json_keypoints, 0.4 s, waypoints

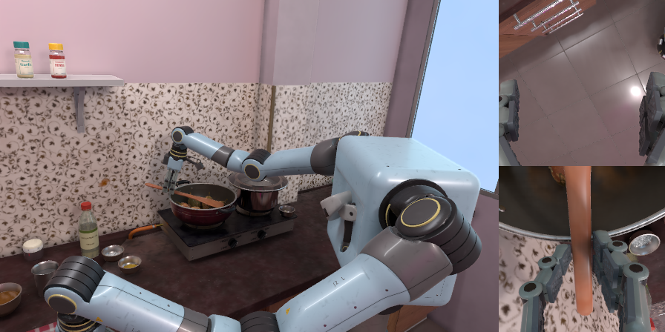R 640 -541 227, 23 0 -97, -2 100 -1, 22. L 612 249 202, 10 -25 -96, -99 -8 -8, 104. Camera 341 759 782, -1 -95 -32, -100 -1 6
{"right": {"points": [612.3, -541.2, 343.5, 640.7, -562.4, 227.0, 640.0, -520.3, 226.7]}, "left": {"points": [600.3, 279.0, 317.6, 550.5, 243.5, 197.2, 673.7, 253.7, 207.1]}}

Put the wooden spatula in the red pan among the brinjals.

{"right": {"points": [612.9, -541.3, 341.9, 641.1, -551.5, 225.3, 640.7, -531.5, 225.2]}, "left": {"points": [600.2, 279.2, 317.6, 550.5, 243.7, 197.1, 673.7, 253.8, 207.1]}}
